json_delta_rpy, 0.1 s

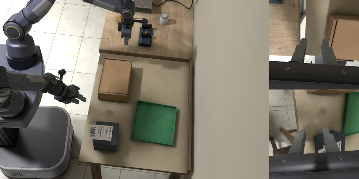R 392 -131 142, 55 12 -83, 83 -4 55, 34. L 603 232 172, 1 0 -100, -10 -100 0, 30. Base. Camera 594 -950 1530, 3 54 -84, 100 1 5

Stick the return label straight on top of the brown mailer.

{"right": {"position": {"x": -0.4, "y": -14.2, "z": -1.2}, "rotation": {"roll": 0.4, "pitch": -2.2, "yaw": 0.1}}}
